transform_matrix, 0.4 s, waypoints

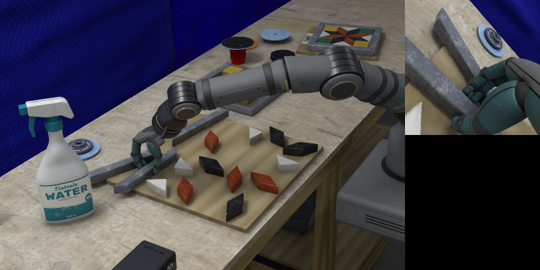R 540 382 34, 0 0 -100, 100 -9 0, 28, tips 12 18 105, 20 60 105, 6 59 105. Base. Camera -267 1331 802, 50 -72 -49, -83 -55 -4
matrix: 0.087 0.996 -0.004 0.540 0.996 -0.087 0.000 0.382 -0.001 -0.004 -1.000 0.034; gripper: 0.028; thumb: 0.012 0.018 0.105; index: 0.020 0.060 0.105; middle: 0.006 0.059 0.105
base: 0.000 0.000 0.000

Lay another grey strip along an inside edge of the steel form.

matrix: 0.087 0.996 -0.003 0.540 0.996 -0.087 0.000 0.382 -0.001 -0.003 -1.000 0.034; gripper: 0.005; thumb: 0.013 0.022 0.104; index: 0.020 0.051 0.105; middle: 0.006 0.051 0.105
